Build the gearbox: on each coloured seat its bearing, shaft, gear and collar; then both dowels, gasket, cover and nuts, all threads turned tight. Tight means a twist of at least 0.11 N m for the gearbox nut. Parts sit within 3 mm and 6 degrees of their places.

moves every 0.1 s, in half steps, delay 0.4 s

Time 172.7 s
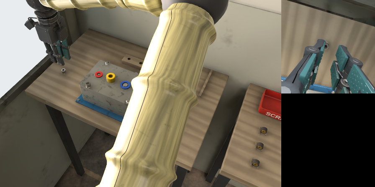C550 R429656421500600500546500589022e523561357

R497552491499498498500
R496560493e494528515
R497550497e498530513
R499532498e500518506
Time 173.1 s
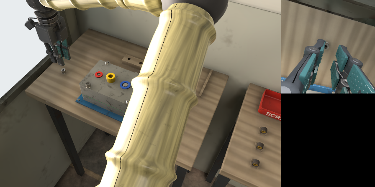C550 R429656421500600500545500589022e523561357

R501520497
R500508500
hold
R500500500500500500478
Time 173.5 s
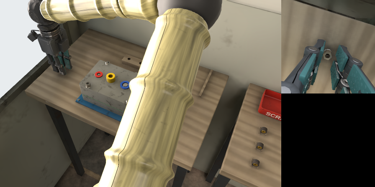C550 R428668420500600500545500589022e521566359

hold
hold
hold
hold
